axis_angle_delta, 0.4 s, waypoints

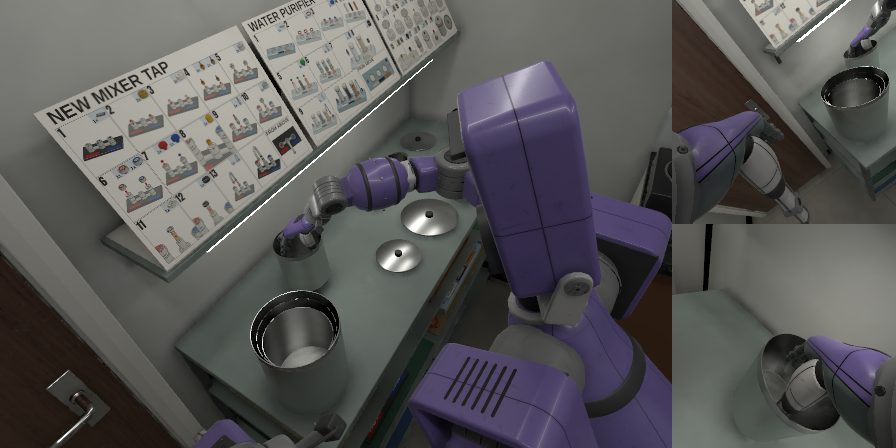R 659 -37 107, -6 -1 -100, 96 28 -6, 86, tips 16 8 127, 21 109 123, 3 108 124, -12 108 121. L 304 408 301, 0 0 -100, -100 0 0, 96, tips 15 12 123, 21 -106 124, 4 -106 125, -13 -107 122. Base. Camera 65 436 847, 53 -54 -65, -78 -62 -11

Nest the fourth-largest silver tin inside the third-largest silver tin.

right position: -3.9 1.0 5.6; rotation: 0.31 -0.57 0.76 5.2; gripper: 9.6; thumb: 1.1 -4.7 -1.9; index: 0.0 0.0 0.0; middle: -0.2 2.6 -1.2; ring: -0.6 1.6 -0.8
left position: 0.0 0.0 0.0
base: 0.0 0.0 0.0
